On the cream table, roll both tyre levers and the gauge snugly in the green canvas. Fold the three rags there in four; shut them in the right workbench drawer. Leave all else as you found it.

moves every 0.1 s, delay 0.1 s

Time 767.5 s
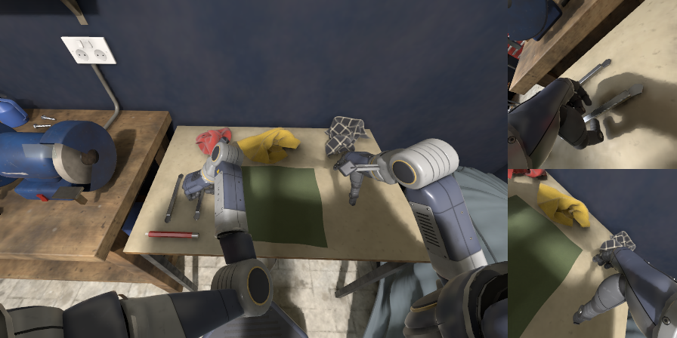C550 R560617334500600500495500600096t515488623i521606624m504606625r487607622l472604602e598616261 L452652349500600500600500494016t517474607i517432607m506456575r490460566l478461560e490613270 E497550

hold
hold
L499501499
hold
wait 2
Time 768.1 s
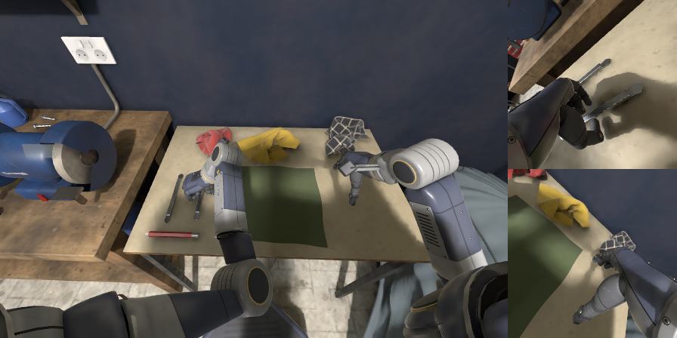C550 R560617334500600500495500600096t515488623i521606624m504606625r487607622l472604602e598616261 L452652349500600500600500494016t517474607i517432607m506456575r490460566l478461560e490613270 E497550

hold
L500500499
L500501499
L499502499
L499503499
L499503499
L499502499
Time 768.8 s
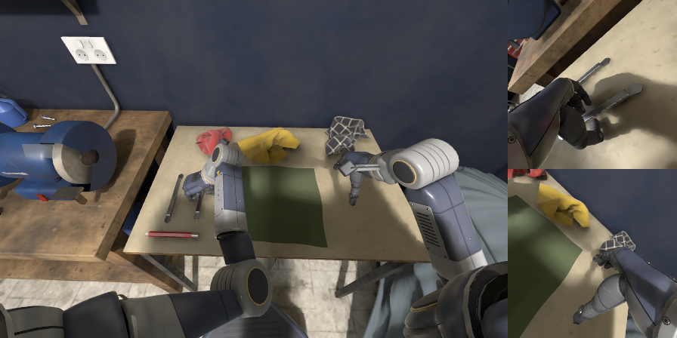C550 R560617334500600500495500600096t515488623i521606624m504606625r487607622l472604602e598616261 L452653349500600500600500494016t517474607i517432607m506456575r490460566l478461560e490614269 E497550

L500502499
L500502499
L499502499
L499502499
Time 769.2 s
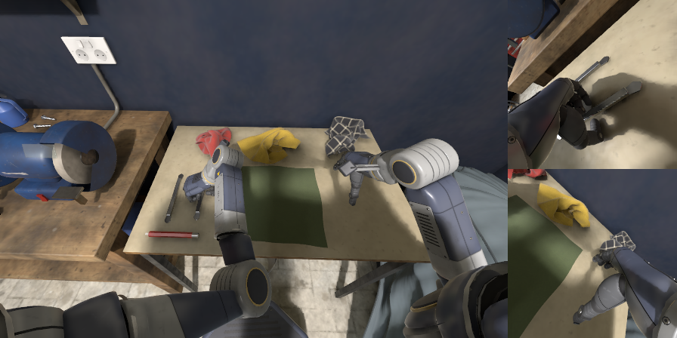C550 R560617334500600500495500600096t515488623i521606624m504606625r487607622l472604602e598616261 L452654349500600500600500494016t517474607i517432607m506456575r490460566l478461560e490614269 E497550

L499502499
hold
L499500499
Li499499501
hold
L500500499
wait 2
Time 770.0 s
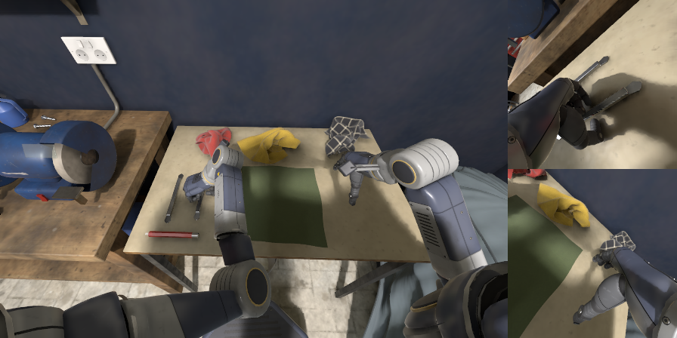C550 R560617334500600500495500600096t515488623i521606624m504606625r487607622l472604602e598616261 L452654349500600500600500494016t517474606i517432607m506456575r490460566l478461560e490614269 E497550

Lt500498500i500501501
Lt500495500i500504501
hold
Li500505500
L500500500i500505500
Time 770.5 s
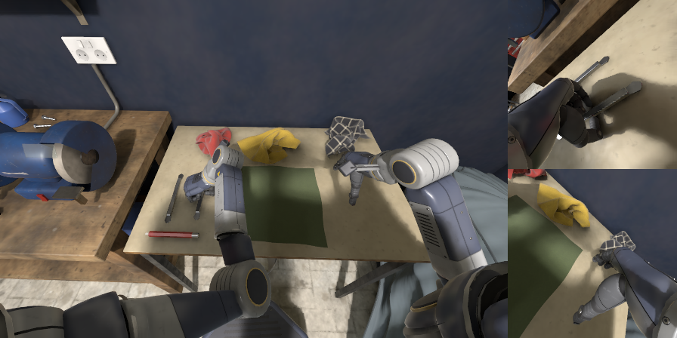C550 R560617334500600500495500600096t515488623i521606624m504606625r487607622l472604602e598616261 L452654349500600500600500494009t517470607i518436608m506456575r490460566l478461560e490614269 E497550

Lt500499500i500505500
Lt500498500i500505500
Lt500497500i500505500
Lt500497500i500505500
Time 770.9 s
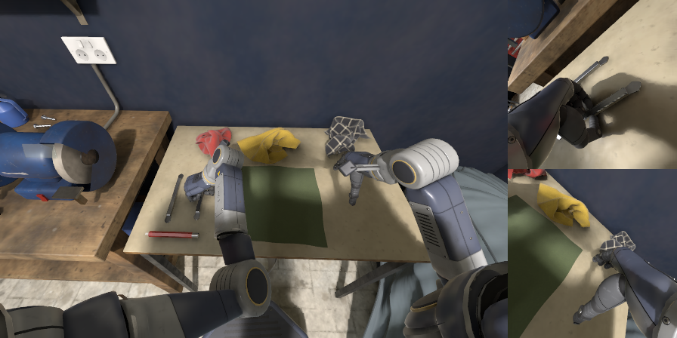C550 R560617334500600500495500600096t515488623i521606624m504606625r487607622l472604602e598616261 L452654349500600500600500494005t517468607i518441608m506456575r490460566l478461560e490614269 E497550

Lt500501500i500501500
Lt501498498i501502498m500500499r500500499l501500499
Lt501495497i501505497m500500497r500500497l501500497
Lt501492496i501507496
Lt501494497m500500497r500500497l501500497
L499500499t501493497i502508497m500500497r500500497l501500498
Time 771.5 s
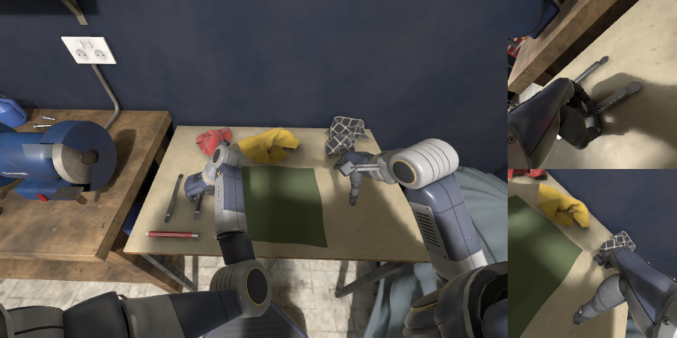C550 R560617334500600500495500600096t515488623i521606624m504606625r487607622l472604602e598616261 L452654349500600500600500494003t518467606i518442607m506456572r490460563l479461557e490614269 E497550

Lm500500497l500500498
Lm500500497r500500497l500500498
Lm500500497l500500498
Lm500500497r500499497l500499498
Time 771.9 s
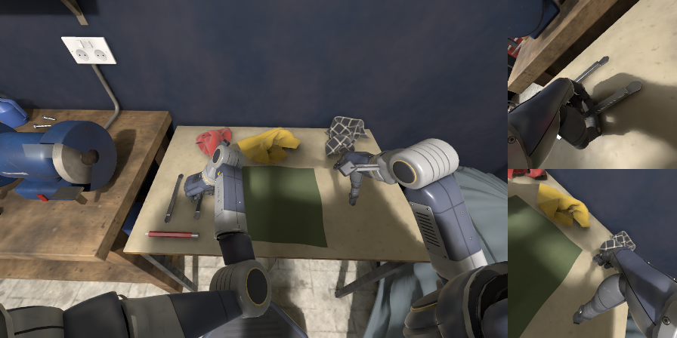C550 R560617334500600500495500600096t515488623i521606624m504606625r487607622l472604602e598616261 L452654349500600500600500494003t518467606i520442608m506456568r490460560l479461554e490614269 E497550

hold
Lm500500497r500499498l500499498
hold
Lm500499498r500499499l500499499
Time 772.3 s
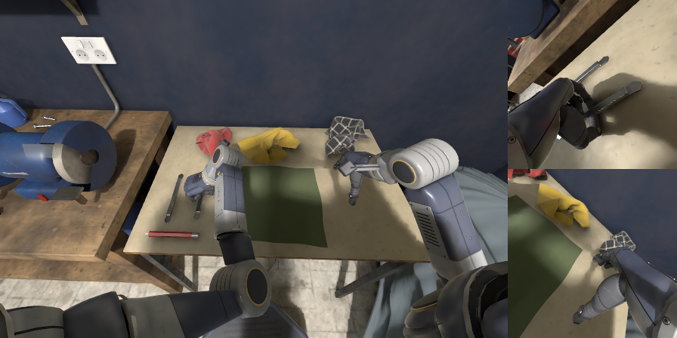C550 R560617334500600500495500600096t515488623i521606624m504606625r487607622l472604602e598616261 L452654349500600500600500494003t518467606i520442608m506456564r490459557l478459552e490614269 E497550

hold
hold
L499496499i500508496m500499499r499499499l500499499
L499492499
L499490499
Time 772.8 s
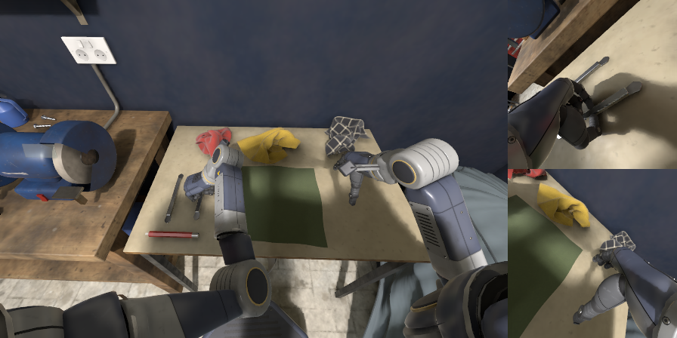C550 R560617334500600500495500600096t515488623i521606624m504606625r487607622l472604602e598616261 L452653349500600500600500494004t518467607i518442608m506455563r490458556l478458551e490614269 E497550

L499490499
L499489499
L499489499
hold
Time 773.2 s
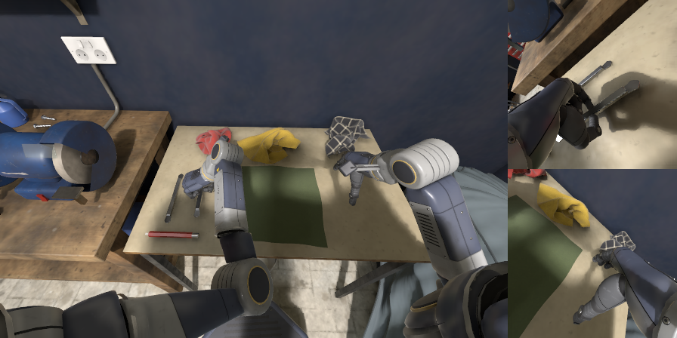C550 R560617334500600500495500600096t515488623i521606624m504606625r487607622l472604602e598616261 L452649349500600500600500494004t518467607i518442608m506454563r490458556l478458551e491613270 E497550

hold
hold
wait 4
L506495497500506500500
L514491495500512500500
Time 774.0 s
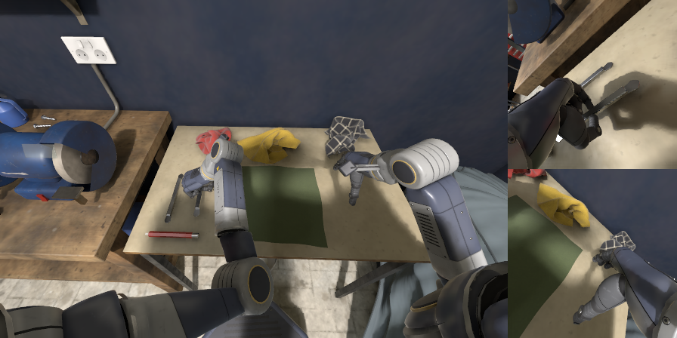C550 R560617334500600500495500600096t515488623i521606624m504606625r487607622l472604602e598616261 L452648349500600500600500493004t518467607i518442608m506454563r490458556l478458551e491613269 E497550

L517489494501514500500
L516489494501514500500
L516489494500513500500
L516490495500513500500
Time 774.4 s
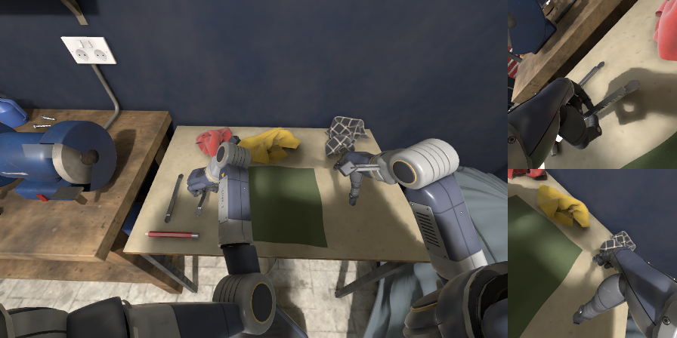C550 R560617334500600500495500600096t515488623i521606624m504606625r487607622l472604602e598616261 L459644347500600501596500472004t518467607i518442608m506454563r490458556l478458551e492615262 E497550

L518494494500515500500e503503485
L521498493500516499500
L521499492500516500500
L521500492500516500500
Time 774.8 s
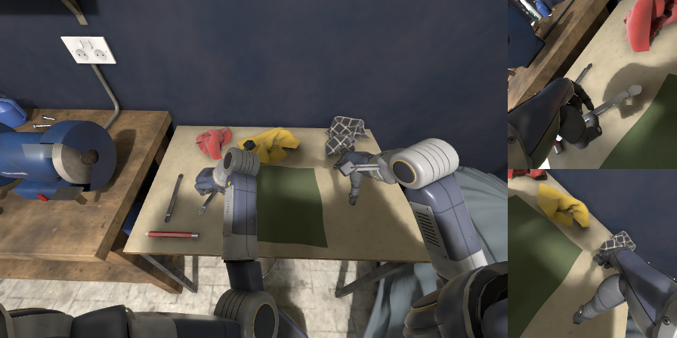C550 R560617334500600500495500600096t515488623i521606624m504606625r487607622l472604602e598616261 L469642344500600500586500448004t518467607i518442608m506454563r490458556l478458551e492617255 E497550

L521500492500516500500
L521500492500515500500
L521499492500515499500
L522500492500516499500
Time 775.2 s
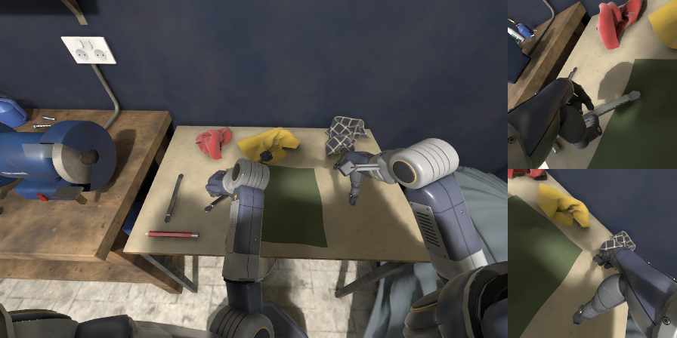C550 R560617334500600500495500600096t515488623i521606624m504606625r487607622l472604602e598616261 L479643340500600500571500430004t518467607i518443608m506454563r490458556l478458551e489621249 E497550

L521500492500516500500
L521500492500516500500e496503489
L521500492500516499500e497503490
L521500492500516500500t499493496i502508494r500499500e496504491
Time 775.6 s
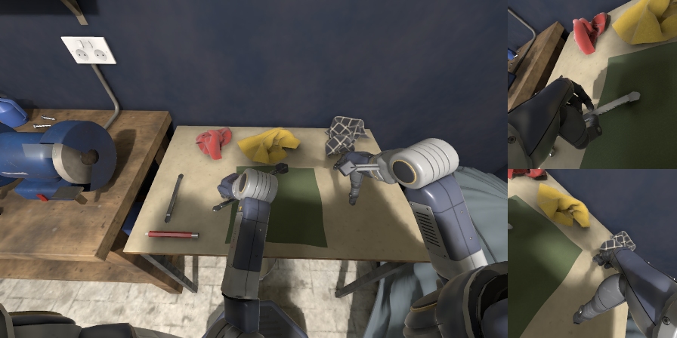C550 R560617334500600500495500600096t515488623i521606624m504606625r487607622l472604602e598616261 L489643337501600500552500414004t518467607i518443608m506454563r490458556l478458551e487623244 E497550

L521500492500516500500
L521499493500516499500
L521499493500516499500
L521500492500516500500
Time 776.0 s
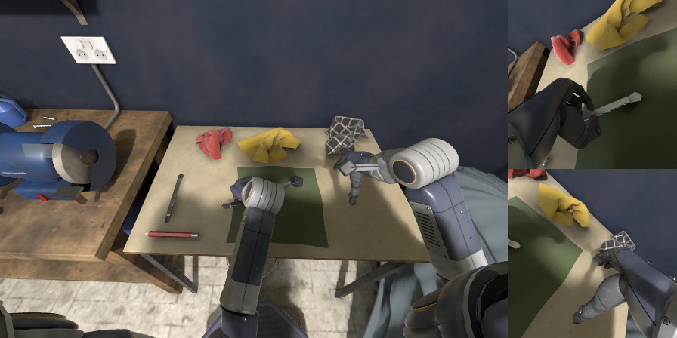C550 R560617334500600500495500600096t515488623i521606624m504606625r487607622l472604602e598616261 L497643335501600500532500405004t518467607i519443607m506454563r490457556l478458551e485625241 E497550

L521500492500516500500i501507496
L521499492500516500500
L521499492500516500500
L521501492500515499500
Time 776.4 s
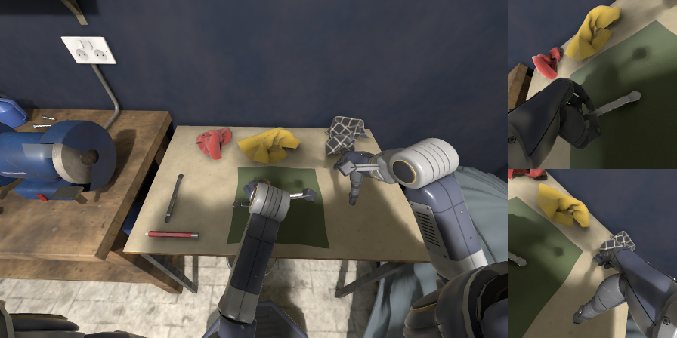C550 R560617334500600500495500600096t515488623i521606624m504606625r487607622l472604602e598616261 L507643332500600500508500400004t518467608i519443607m506454563r490457556l478458551e483626240 E497550

L520510494500509499500
L518517496
L510514497t500492495i501506498e499500496
L503508499
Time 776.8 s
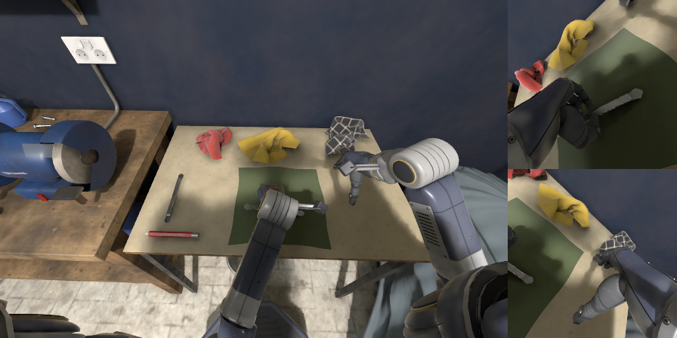C550 R560617334500600500495500600096t515488623i521606624m504606625r487607622l472604602e598616261 L515649330500600499497499400004t517467608i519443607m506454563r490457556l478458551e481627238 E497550

L499506499
L498506499
L499506499
L499505499
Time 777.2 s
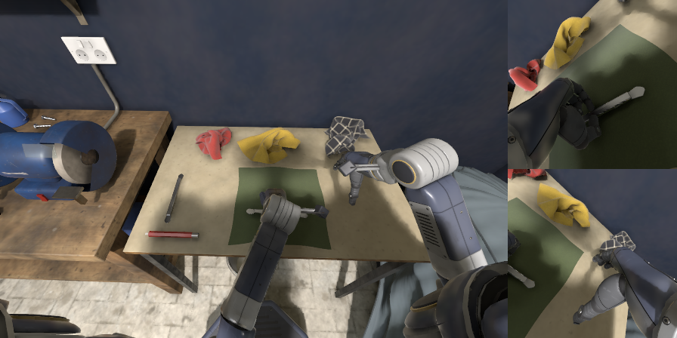C550 R560617334500600500495500600096t515488623i521606624m504606625r487607622l472604602e598616261 L515652330501600500497500400003t517467607i519442608m506454563r490457556l478458551e480627238 E497550

L499504499i501508495
hold
hold
hold
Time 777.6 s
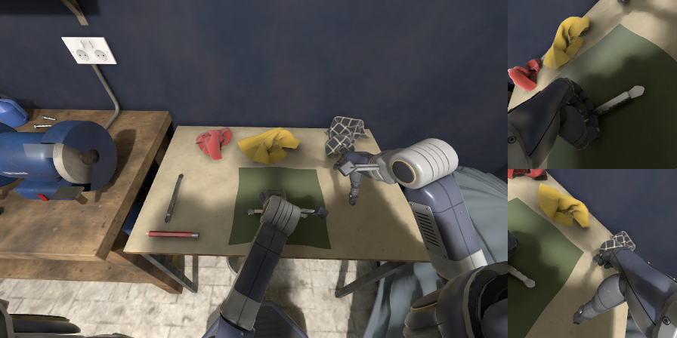C550 R560617334500600500495500600096t515488623i521606624m504606625r487607622l472604602e598616262 L516652330501600500497500400004t517466606i518442608m506454563r490457556l478458551e480627238 E497550

L499499499500500500500
hold
hold
hold
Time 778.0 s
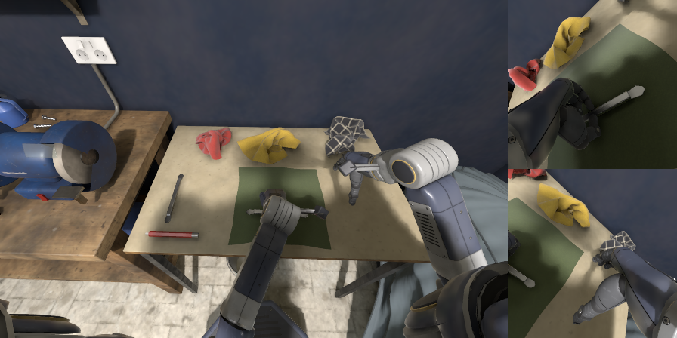C550 R560617334500600500495500600096t515488623i521606624m504606625r487607622l472604602e598616261 L515652330501600500497500400004t517466606i518442608m506454563r490457556l478458551e480627238 E497550

hold
L499499499
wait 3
Lt501495498i502506497
Lt500498499i500502499
Lt500501500i500499500
Lt500503500i499497500
Lt500504501i499496500
